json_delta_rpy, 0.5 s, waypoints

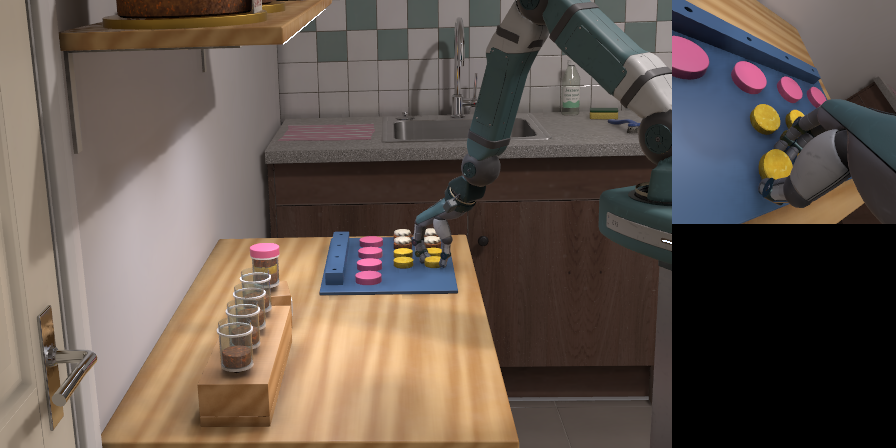R 240 -485 24, 0 0 -100, 32 -95 0, 34, tips 15 21 124, 21 69 125, 4 69 125. Base. Camera 1238 1236 643, -40 -88 -26, -91 42 -3

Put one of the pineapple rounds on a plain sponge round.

{"arm": {"position": {"x": 51.6, "y": 39.8, "z": 45.6}, "rotation": {"roll": -0.1, "pitch": 0.0, "yaw": 6.9}, "grip": 0.20, "thumb": {"thumb_x": 0.0, "thumb_y": 5.7, "thumb_z": -1.0}, "index": {"index_x": -0.1, "index_y": -3.7, "index_z": -0.7}, "middle": {"middle_x": 0.1, "middle_y": -2.1, "middle_z": -0.6}}, "base": {"forward": 0.1, "left": 0.0, "turn_left": 0.0}}
